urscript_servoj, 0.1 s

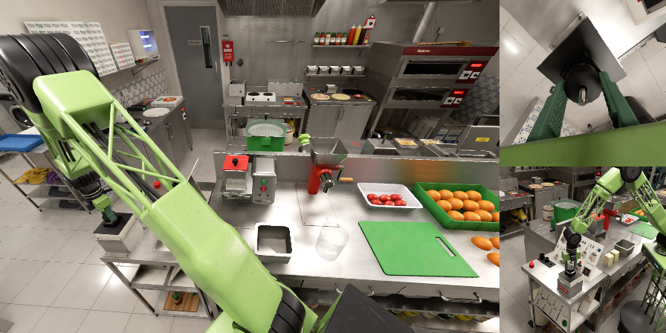R joints -13 42 106 0 32 89, 816 171 193, 0 0 -100, -97 -24 0, 47. Torso joints 816. Camera 0 131 871, 55 -58 -60, -73 -69 0
servoj([-0.2219, 0.7275, 1.8578, 0.0027, 0.5572, 1.5498])
rq_move(139)
set_torso([0.816])

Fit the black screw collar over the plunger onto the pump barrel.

servoj([-0.2218, 0.7284, 1.8585, 0.0035, 0.5550, 1.9067])
rq_move(160)
